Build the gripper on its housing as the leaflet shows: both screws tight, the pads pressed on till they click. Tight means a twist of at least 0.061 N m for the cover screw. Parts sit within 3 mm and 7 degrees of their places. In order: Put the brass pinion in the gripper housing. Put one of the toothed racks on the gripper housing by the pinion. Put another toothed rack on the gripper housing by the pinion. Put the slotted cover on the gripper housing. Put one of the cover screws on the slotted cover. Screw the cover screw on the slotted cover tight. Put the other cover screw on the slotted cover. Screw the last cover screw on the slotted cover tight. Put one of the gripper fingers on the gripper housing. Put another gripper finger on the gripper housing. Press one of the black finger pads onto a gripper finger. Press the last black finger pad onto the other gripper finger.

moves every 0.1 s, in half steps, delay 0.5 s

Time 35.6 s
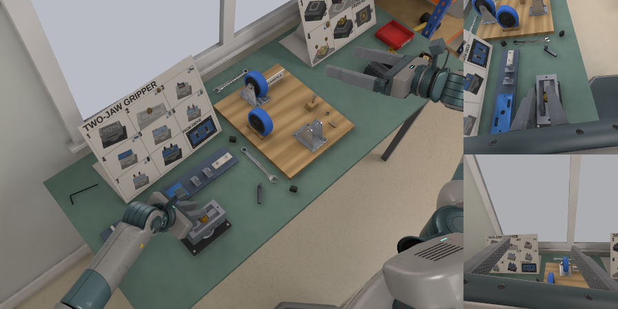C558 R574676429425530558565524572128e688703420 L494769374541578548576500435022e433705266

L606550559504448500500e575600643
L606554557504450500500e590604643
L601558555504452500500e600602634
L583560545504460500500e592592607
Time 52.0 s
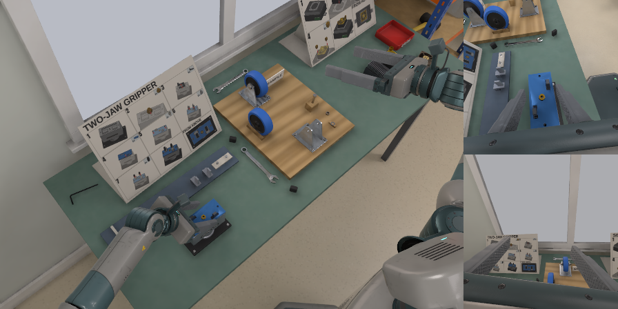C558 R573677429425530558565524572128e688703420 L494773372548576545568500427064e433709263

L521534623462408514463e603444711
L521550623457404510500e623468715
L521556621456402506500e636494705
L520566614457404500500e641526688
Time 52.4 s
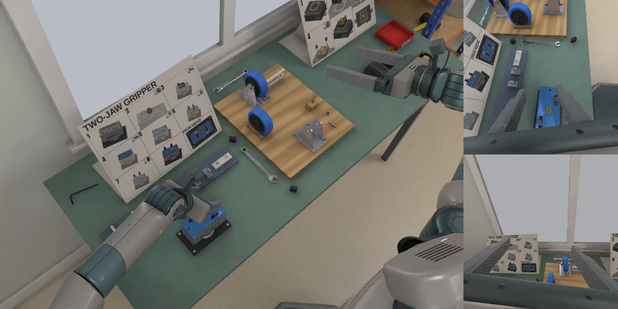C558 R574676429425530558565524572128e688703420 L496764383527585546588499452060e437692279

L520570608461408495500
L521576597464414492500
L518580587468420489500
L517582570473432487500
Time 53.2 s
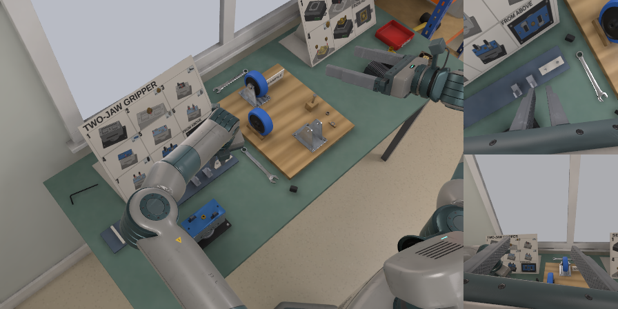C558 R574677429425530558565524572128e687703420 L501782419495599511590500544023e474694334

hold
hold
hold
hold
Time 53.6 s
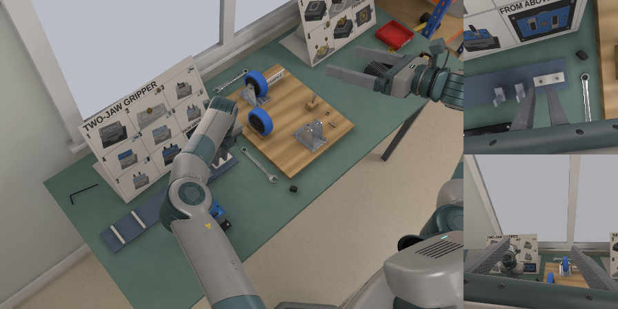C558 R574677429425530558565524572128e687703420 L503793426499600500576501565023e487706344

L497510503
L492522508
L489532511
L489534511
L491526505
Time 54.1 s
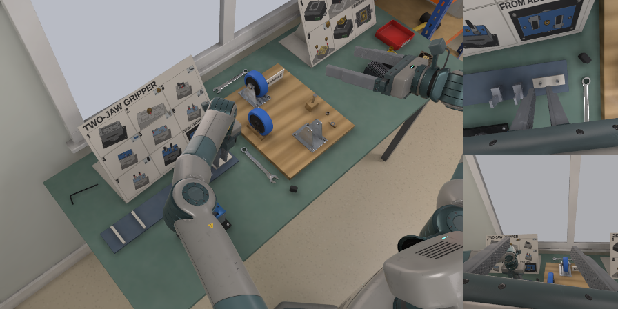C558 R574677429425530558565524572128e687703420 L503794426499600500575500567023e487707344

L495514502500500500500
hold
hold
L502498496
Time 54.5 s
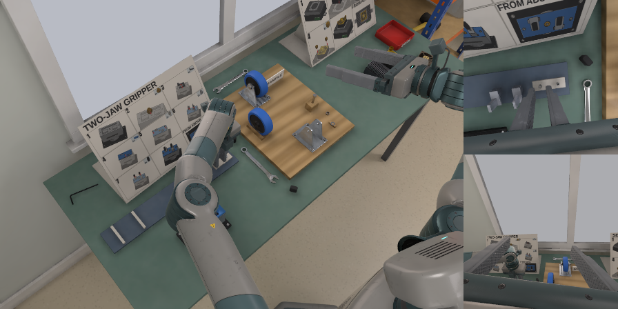C558 R574677429425530558565524572128e687703420 L502797427500600500575500567023e490710345

hold
L500498496500500500477
hold
hold
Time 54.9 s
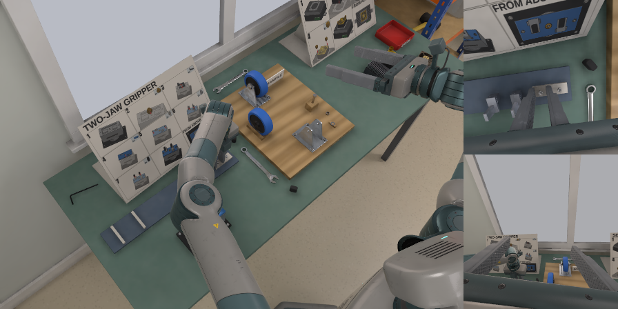C558 R574677429425530558565524572128e687703420 L501800428500600500575500567023e491712346

hold
hold
hold
L502472496501496498500
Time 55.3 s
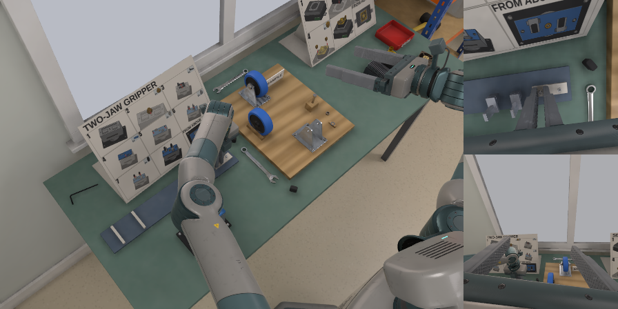C558 R574677429425530558565524572128e687703420 L501800428500600500575500567007e491712346

L501446492501490498500
L499410471500476500500
L494390446500462500500
L491388412500448500500
L490402383500440500500
L489424364499436497500
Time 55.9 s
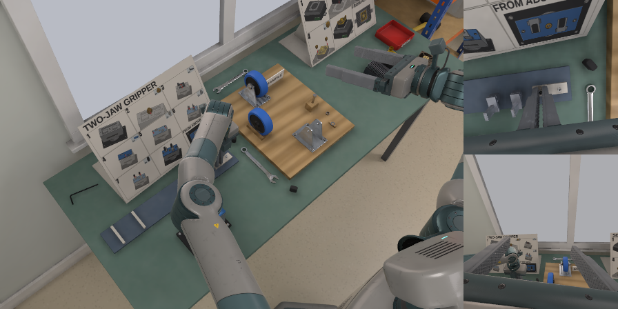C558 R574677429425530558565524572128e687703420 L502797428500600500573500568007e490710345

L487442352497436497500
L486454349497434497500e415424402
L484460351496434498500e426428402
L477462352496434498500
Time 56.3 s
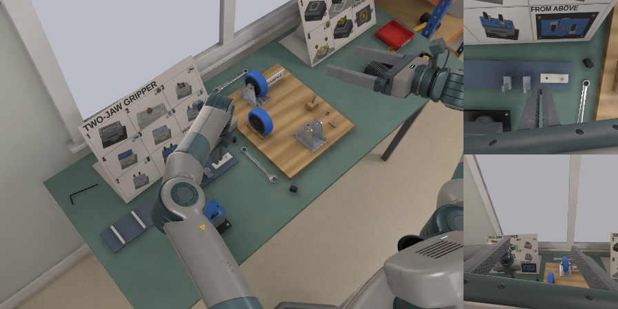C558 R574677429424530558565524572128e687703420 L501782418499600501556500583007e478696337

L468460353496434498500
L453454357496434498500
L438456362498434499500
L428480375498436499500
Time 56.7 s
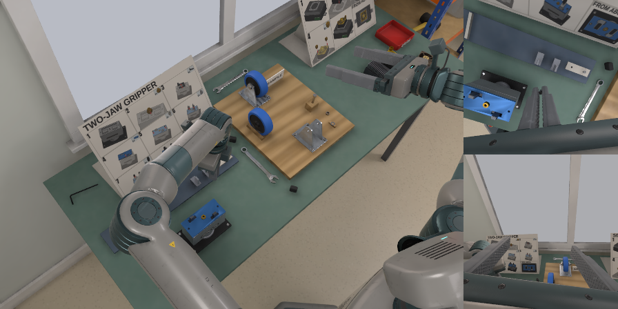C558 R574677429424530558565524572128e688703420 L498774397500600501525499597007e463683322

L426514392498442499500
L442544424498454499500
L464560455498468499500
L483548478
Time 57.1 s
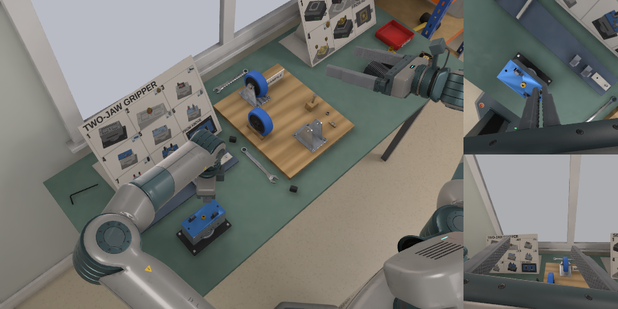C558 R574676429424530558565524572128e688703420 L492767375500600500491500600007e453674304

hold
L498510495
hold
hold
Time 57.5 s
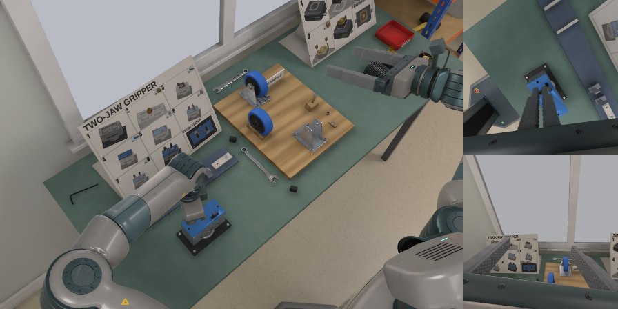C558 R574676429425530558565524572128e688703420 L483771362500600500464500593007e446675291

hold
hold
L502502496
L502504496500498500500
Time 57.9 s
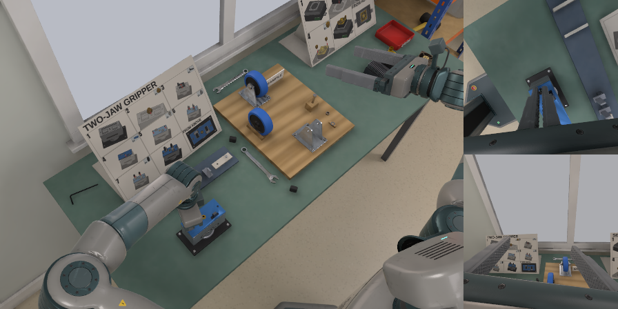C558 R574677429425530558565524572128e688703420 L482775361500600499461500592007e445676291

L502508496
L499510497
L499512497e501504507
L499514497
hold
L502508496
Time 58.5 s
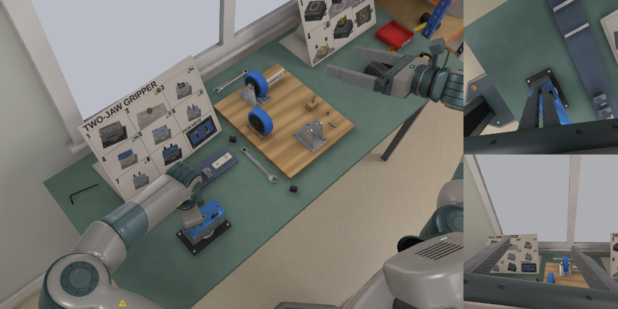C558 R574677429425530558565524572128e688703420 L482775361500600499461501592007e445677291

hold
hold
hold
L499500497500544500500
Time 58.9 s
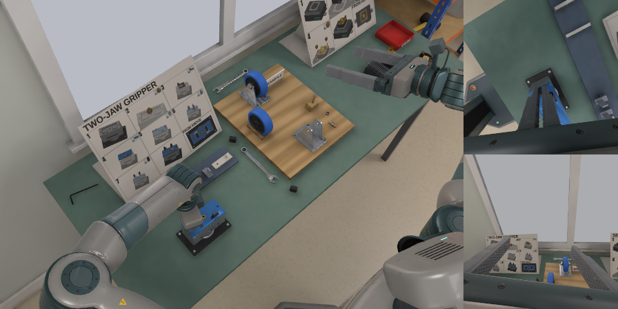C558 R574676429425530558565524572128e688703420 L482777361500600499460501592007e445677292

L499500497500588500500
L499500497501624498500
L499500497501640498500e493522497
L499500497501644498500
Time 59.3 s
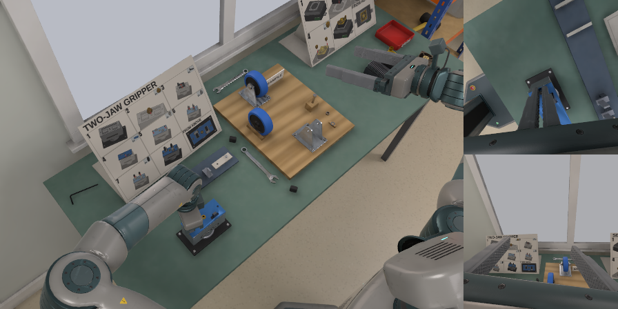C558 R574676429425530558565524572128e688703420 L482778361500600499460501592007e445678292

L499500497503646499500
L499500497503646499500
L499500497503648499500e496516498
L499500497501648498500
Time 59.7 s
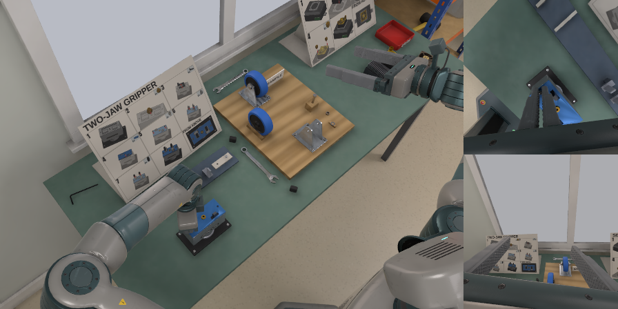C558 R574677429425530558565524572128e688703420 L482778361500600499502501600007e444680291

L499500497500648500500
L499500497500648500500
L499500497502648501500
L499500497503648499500e496516498
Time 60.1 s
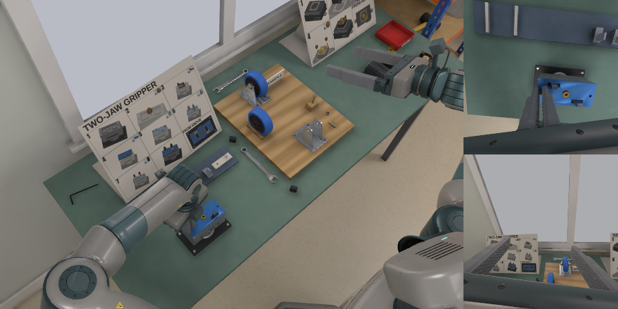C558 R574677429425530558565524572128e688703420 L482778361500600499571500570007e443683291

L499500497501646498500
L499500497501646498500
L499500497500646500500
L499500497500648500500e497514501
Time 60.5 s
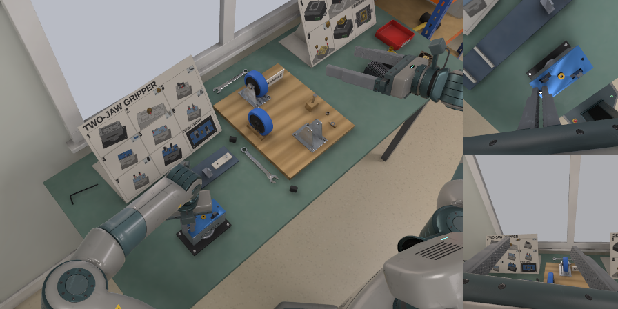C558 R574677429425530558565524572128e688703420 L482778361500600499600500500007e442686290

L497500497502648501500
L497500497502648501500
L497500497501648498500e496514498
L497500497500648500500
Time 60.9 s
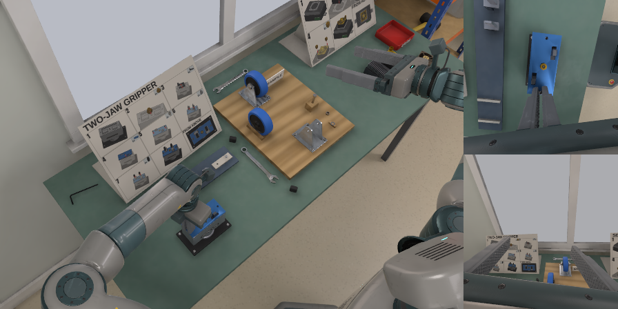C558 R574677429425530558565524572128e688703420 L482778361500600499571499430007e442688290

L499500497500648500500
L498500499502648501500e499510502
L498500499502648501500
L498500499502648501500
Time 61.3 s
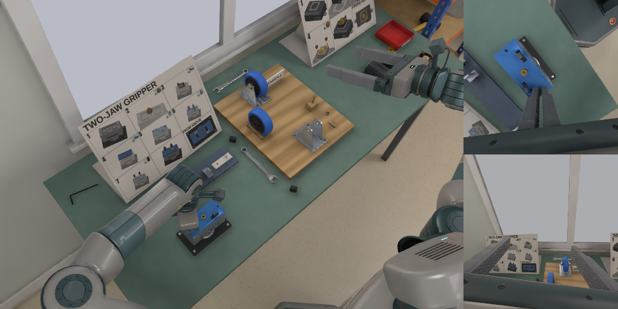C558 R574676429425530558565524572128e688703420 L482778361500600500501500400007e441690289

L498500499502646501500
L498498499500646500500e499508502
L498498499500640500500
L498498499500604500500
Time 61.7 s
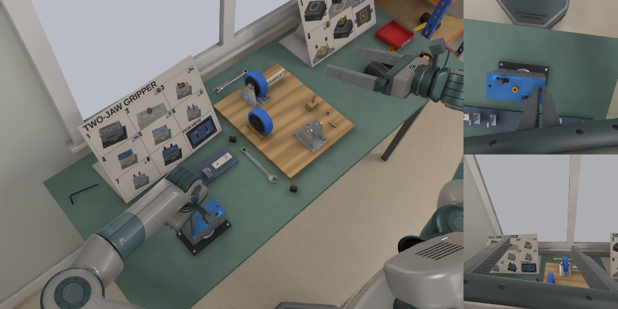C558 R574677429425530558565524572128e688703420 L482778361500600499430500428007e441692289

L498498499502562501500
hold
hold
hold
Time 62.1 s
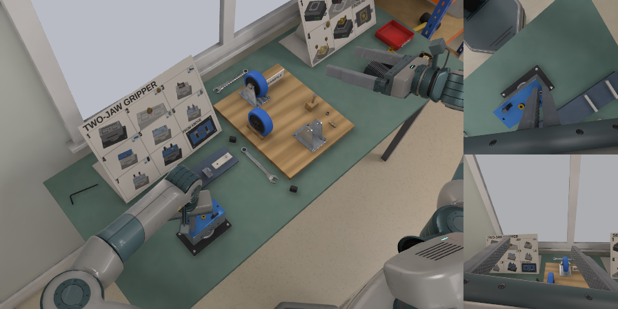C558 R574676429425530558565524572128e688703420 L482778361500600499400500498007e440693289

hold
L498498499500454500514
L498498499500408500506e503490503
L501500498500370500500
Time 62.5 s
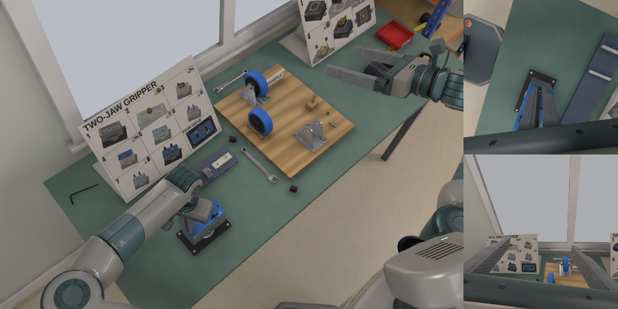C558 R574676429425530558565524572128e688703420 L482778361500600499406500533007e440694289

L502498496500354500500
L502498496500348500500
L501498498500346500500e503490503
L499498497499346502500
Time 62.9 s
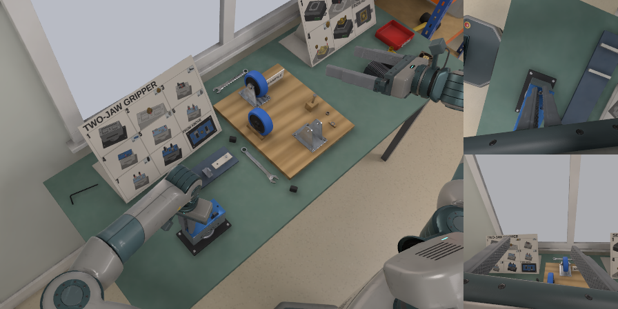C558 R574676429425530558565524572128e688703420 L482778361500600499403500525021e440694289

L501498498499346502500
L501498498500344500500e503490503
L502498496500344500500
L500498496500344500500e505484504
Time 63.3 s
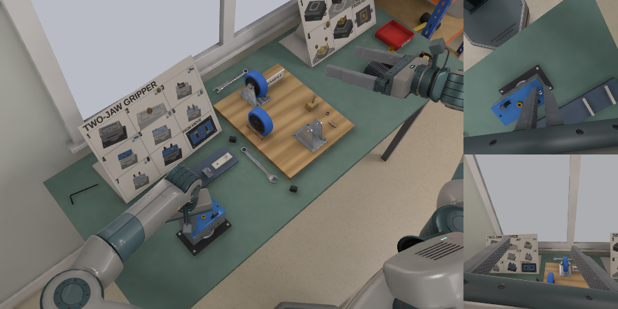C558 R574677429425530558565524572128e688703420 L482778361500600500412500452013e441692289

L500500496500346500500
L499498497500346500500
L501498498500346500500
L499498497500344500500e505488504
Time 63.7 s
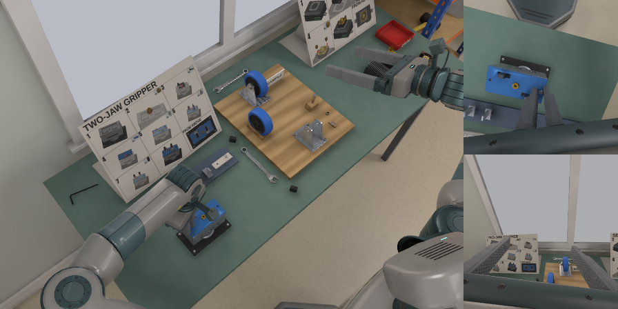C558 R574677429425530558565524572128e688703420 L482778361500600499475499403013e441690290

L499500497500344500500
L499498497499344502500
L501498498499346502500e506484507
L501498498499346502500
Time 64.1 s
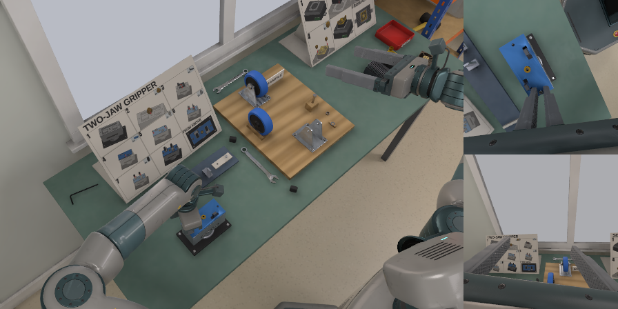C558 R574677429425530558565524572128e688703420 L482778361500600499554499416013e442688290

L501498498500346500500
L501498498500346500500e507480505
L501498498500344500500
L499498497499344502500
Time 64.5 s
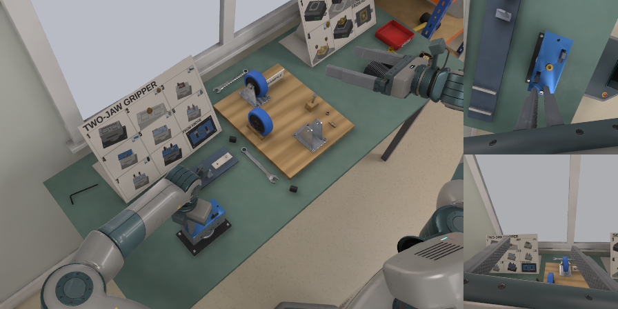C558 R574677429425530558565524572128e688703420 L482779361500600499598500482013e442686290

L499498497499344502500
L500498496499346502500
L500498496500346500500e508480506
L502498496500346500500
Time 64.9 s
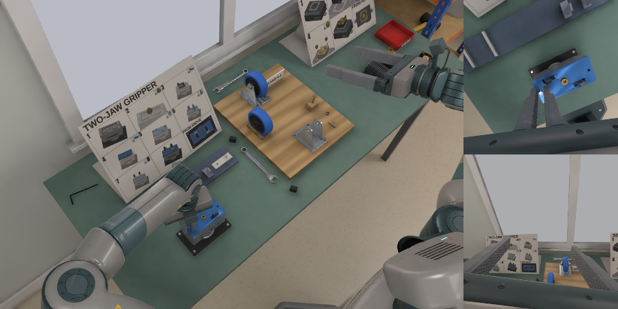C558 R574676429425530558565524572128e688703420 L482779361501600499581500559013e443683291

L501498498500352500500
L501500498500390500500
L499502497500442500487
L499502497500516500500
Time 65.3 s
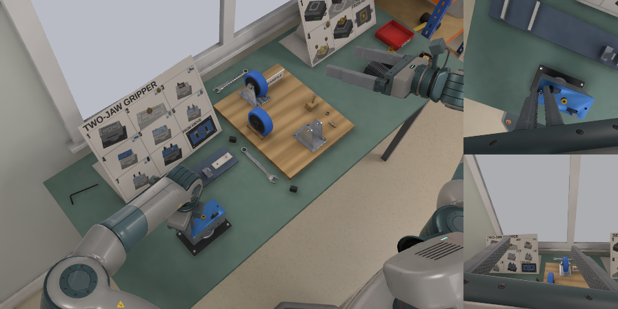C558 R574677429425530558565524572128e688703420 L482779361500600499512501599013e444680291

L499500497500580500500e498510504
L499500497500624500500
L499500497502646501500
L499500497502652501500
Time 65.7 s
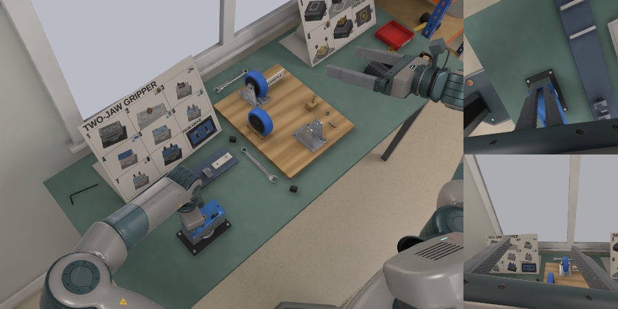C558 R574677429425530558565524572128e688703420 L482778361500600500444500583013e445678292

L499500497503656499500
L499500497501656498500e493522497
L499500497501656498500
L499500497500656500500
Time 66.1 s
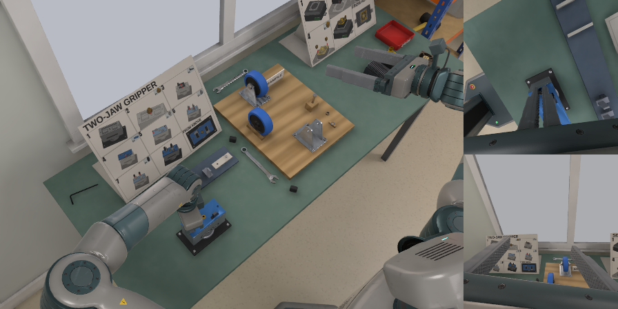C558 R574676429425530558565524572128e688703420 L482779361500600499477501597008e445679292

L499500497502654501500e494520498
L499500497503656499500
L499500497501656498500e496514498
L499500497501656498500
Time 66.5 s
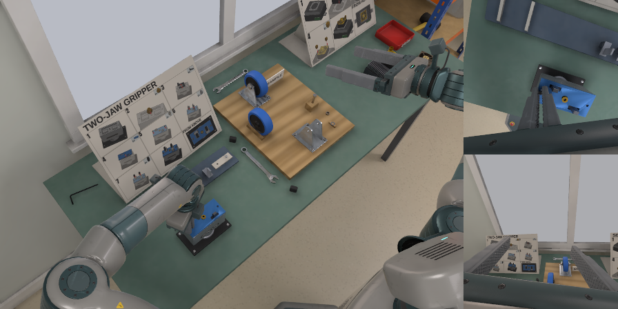C558 R574677429425530558565524572128e688703420 L482779361500600499556500583008e443683291

L499500497500656500500
L499500497500656500500
L499500497500656500500e497514501
L499500497501654498500
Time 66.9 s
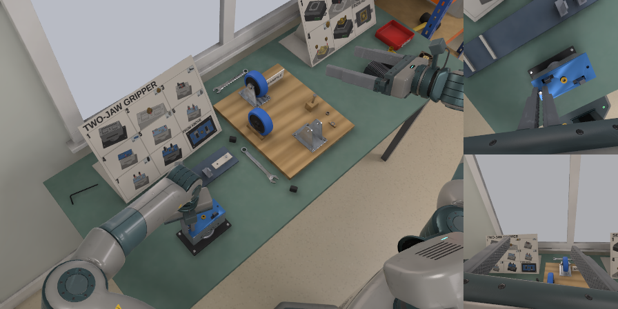C558 R574677429425530558565524572128e688703420 L482779361500600500599500516008e442685290

L499500497501654498500
L499500497501656498500e496514498
L497500497503656499500
L497500497503656499500
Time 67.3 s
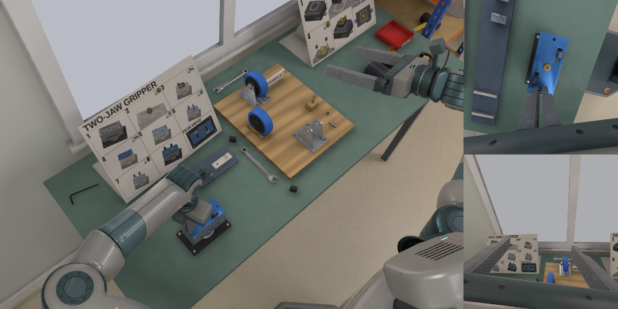C558 R574677429425530558565524572128e688703420 L482779361500600499579499438008e442688290

L499500497502656501500e499510502
L499500497502656501500
L498500499502656501500
L498500499500656500500
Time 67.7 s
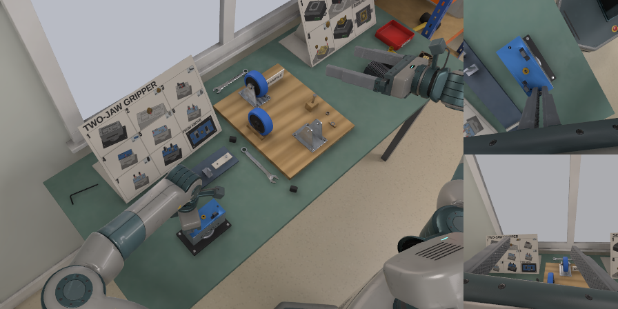C558 R574676429425530558565524572128e688703420 L482779361501600499509499400008e441690290

L498500499500656500500e500510504
L498500499502656501500
L498500499502648501500
L498500499502610501500
